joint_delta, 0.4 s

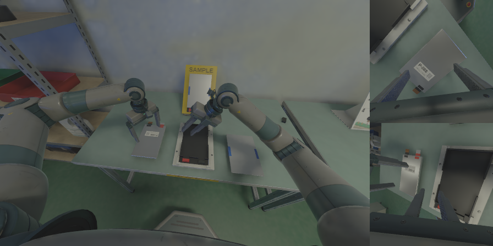R joints 55 21 -52 117 -107 92 77, 515 40 148, 2 52 -85, 5 -85 -52, 39. L joints 74 50 -78 120 -100 96 -56, 519 255 103, 1 3 -100, -82 57 1, 128. Torso joints 749. Base. Camera 135 11 623, 67 8 -74, 12 -99 0

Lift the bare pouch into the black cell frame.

R500454472460467499530500 L454516491484464449466500 B500500500
